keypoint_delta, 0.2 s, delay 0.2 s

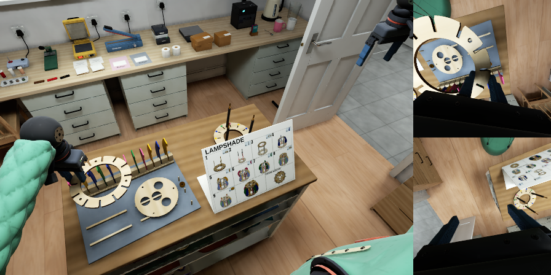R 597 434 745, 0 100 0, -95 0 -31, 110. L -384 656 386, 0 100 1, -100 0 3, 31. Base. Camera 970, 2 76 65, 100 -3 0

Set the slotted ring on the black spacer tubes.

R500500501499501499499501499 L581502577511500499489500499 B500500500
